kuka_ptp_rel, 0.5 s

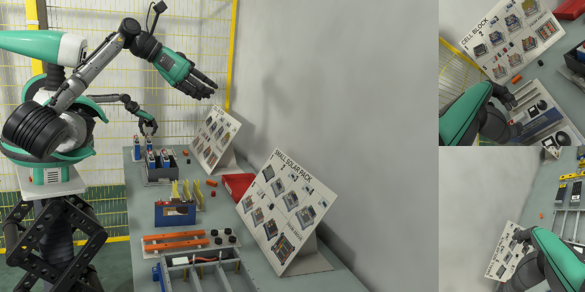R joints 70 120 -12 128 96 -83 144, 333 -405 569, 90 24 -35, 8 -91 -41, 96, tips 15 -12 123, 21 106 124, 4 106 125, -13 107 122, -28 104 102. L joints 22 74 -19 92 84 -51 -13, 518 444 132, 7 -2 -100, -96 28 -7, 29, tips 15 -24 124, 24 -68 125, 7 -68 125, -10 -40 66, -21 -40 59. Torso joints 322. Base. Camera -162 -1240 700, 53 78 -33, 84 -54 7

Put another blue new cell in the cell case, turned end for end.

L: PTP_REL {A1 -0.98, A2 -1.27, A3 -0.50, A4 -1.18, A5 -0.17, A6 1.52, A7 -1.75}
L: GRIP(13.7)
L: SET_thumb({thumb_x 0.2, thumb_y -4.8, thumb_z 0.0})
L: SET_index({index_x 0.0, index_y 4.9, index_z 0.4})
L: SET_middle({middle_x 0.0, middle_y 6.9, middle_z 0.2})
